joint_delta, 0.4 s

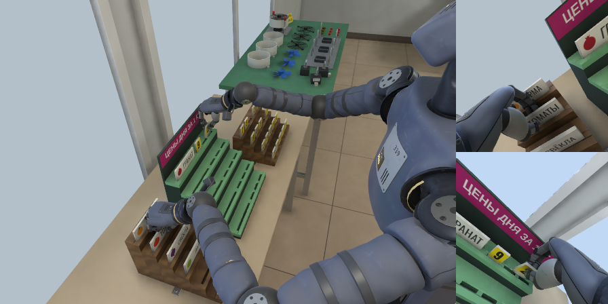R joints 40 38 -30 100 18 -77 34, 650 -304 1067, 23 -15 -96, 96 -11 25, 1, tips 15 37 124, 23 53 125, 6 53 125, -10 42 56, -22 42 51. L joints 69 30 -87 86 26 -53 69, 677 95 982, 24 -4 -97, -96 13 -24, 18, tips 15 -30 124, 24 -63 125, 6 -64 126, -10 -40 66, -22 -39 60. Torso joints 803. Base. Camera 333 587 1729, 20 -74 -64, -97 -23 -4

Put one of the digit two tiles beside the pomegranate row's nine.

R502476487486476506511499t502518492i498490496m500491496r500500500l500500500 L500501500500500501500499t500500500i500500500m500500500r500500500l500500500 B500500500
